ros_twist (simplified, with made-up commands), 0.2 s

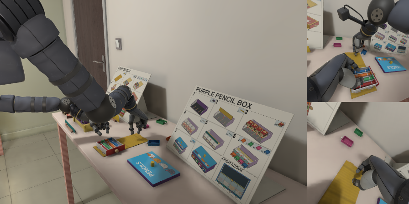R 592 -79 44, -17 4 -98, 96 -22 -18, 10, tips 15 29 125, 15 65 126, 6 43 74, -10 40 66, -21 39 59. L 450 -14 74, -16 -75 -64, -98 21 0, 12, tips 15 -26 125, 15 -62 126, 6 -43 74, -10 -40 66, -21 -39 60. Base. Camera -131 -782 506, 74 60 -29, 63 -77 0

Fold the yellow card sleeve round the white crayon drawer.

right_twist: {linear: {x: 0.002, y: 0.002, z: -0.008}, angular: {x: 0.00, y: 0.00, z: 0.00}}
right_gripper: {position: 0.010}
right_thumb: {thumb_x: 0.000, thumb_y: 0.000, thumb_z: 0.000}
right_index: {index_x: 0.000, index_y: 0.000, index_z: 0.000}
right_middle: {middle_x: 0.000, middle_y: 0.000, middle_z: 0.000}
right_ring: {ring_x: 0.000, ring_y: 0.000, ring_z: 0.000}
right_little: {little_x: 0.000, little_y: 0.000, little_z: 0.000}
left_twist: {linear: {x: 0.001, y: -0.009, z: -0.048}, angular: {x: -0.02, y: 0.03, z: -0.06}}
left_gripper: {position: 0.004}
left_thumb: {thumb_x: 0.001, thumb_y: -0.009, thumb_z: 0.000}
left_index: {index_x: 0.000, index_y: -0.011, index_z: 0.000}
left_middle: {middle_x: 0.000, middle_y: 0.000, middle_z: 0.000}
left_ring: {ring_x: 0.000, ring_y: 0.000, ring_z: 0.000}
left_little: {little_x: 0.000, little_y: 0.000, little_z: 0.000}
cmd_vel: {linear: {x: 0.000, y: 0.000}, angular: {z: 0.00}}
